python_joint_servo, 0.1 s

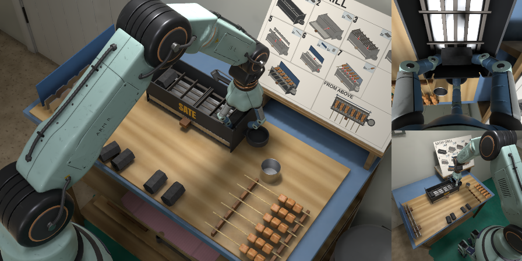R joints 11 44 87 2 40 20, 551 -110 91, 4 -1 -100, 84 -54 3, 51, tips 0 -38 146, 33 19 146, -22 12 143. Torso joints 281. Base. Camera -260 -525 1242, 49 34 -80, 58 -82 0
arm.servo_j([0.190, 0.764, 1.511, 0.041, 0.700, 0.351])
arm.gripper.move(0.051)
arm.move_thumb(0.000, -0.038, 0.146)
arm.move_index(0.033, 0.019, 0.146)
arm.move_middle(-0.022, 0.012, 0.143)
torso.move(0.281)
base.move(0.000, 0.000, 0.000)

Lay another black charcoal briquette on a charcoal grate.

arm.servo_j([0.190, 0.768, 1.512, 0.042, 0.695, 0.350])
arm.gripper.move(0.036)
arm.move_thumb(0.000, -0.028, 0.144)
arm.move_index(0.025, 0.007, 0.143)
arm.move_middle(-0.021, 0.012, 0.143)
